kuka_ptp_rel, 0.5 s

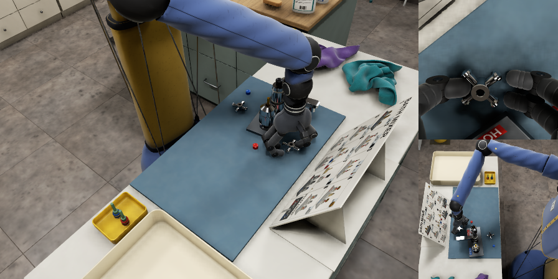R joints 91 18 -125 91 -55 0 -79, 756 -54 13, 0 0 -100, -47 -89 0, 41, tips 0 -33 159, 15 31 160, -15 31 160. Torso joints 885. Camera 1189 -670 885, -54 39 -74, 64 76 -7

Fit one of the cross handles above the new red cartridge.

GRIP(33.2)
SET_thumb({thumb_x 0.0, thumb_y 1.0, thumb_z 0.1})
SET_index({index_x 0.0, index_y -3.3, index_z -0.3})
SET_middle({middle_x 0.0, middle_y -6.7, middle_z -0.1})
